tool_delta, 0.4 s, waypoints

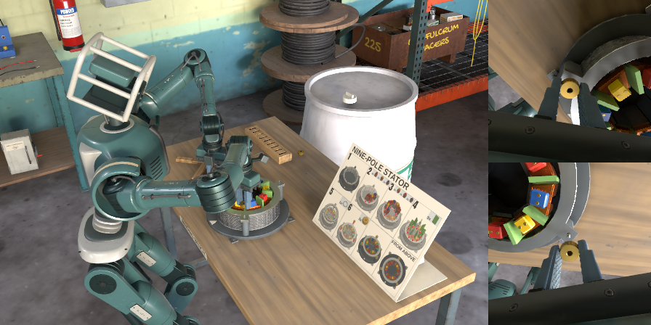R -51 988 1344, 1 100 0, 74 -1 -67, 24. L -153 1022 1546, 0 100 0, 93 0 -36, 24. Base. Camera 1130, -3 53 85, 100 5 0

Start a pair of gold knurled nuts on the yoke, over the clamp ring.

R500500500500500500476 L500500509500500500477 B500500500
